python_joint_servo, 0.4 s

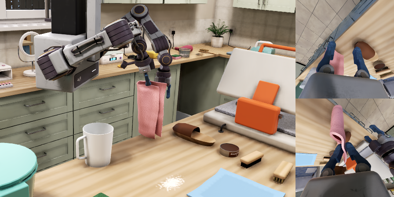R joints 119 -3 89 99 69 -12 0, 319 99 266, 21 29 -94, -34 92 21, 3. L joints 137 36 28 115 49 -22 -113, 359 262 164, 0 0 -100, 100 0 0, 44. Torso joints 686. Base. Camera 617 -1339 671, -19 93 -31, 97 22 6
right.servo_j([2.078, -0.053, 1.549, 1.728, 1.198, -0.206, 0.002])
right.gripper.move(0.003)
left.servo_j([2.393, 0.626, 0.496, 2.015, 0.849, -0.376, -1.968])
left.gripper.move(0.044)
torso.move(0.686)
base.move(0.000, 0.000, 0.000)

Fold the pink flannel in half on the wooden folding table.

right.servo_j([2.078, -0.052, 1.549, 1.729, 1.197, -0.205, 0.001])
right.gripper.move(0.004)
left.servo_j([2.392, 0.623, 0.496, 2.013, 0.850, -0.377, -1.969])
base.move(0.024, -0.093, 0.248)
